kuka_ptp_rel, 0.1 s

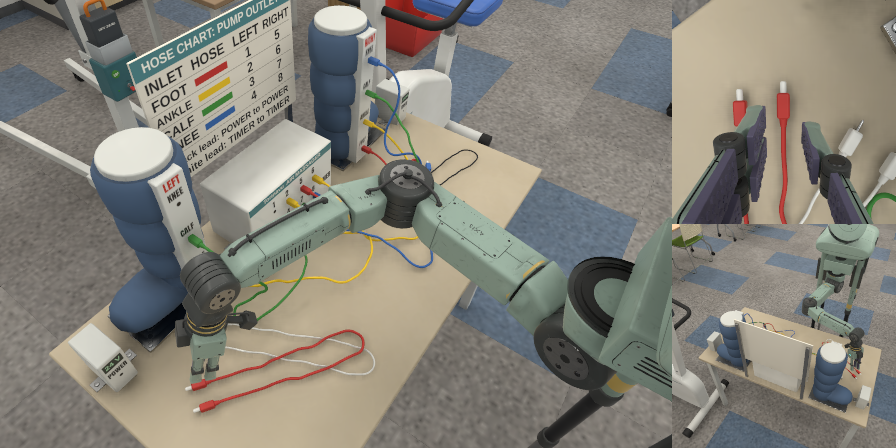R joints 17 93 -89 91 89 -77 19, 748 313 84, 14 20 -97, 82 -57 0, 27. Torso joints 618. Base. Camera 340 479 913, 37 -54 -76, -81 -58 2

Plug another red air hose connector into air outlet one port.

PTP_REL {A1 -0.21, A2 -0.67, A3 -0.47, A4 -0.20, A5 -0.68, A6 0.45, A7 0.03}
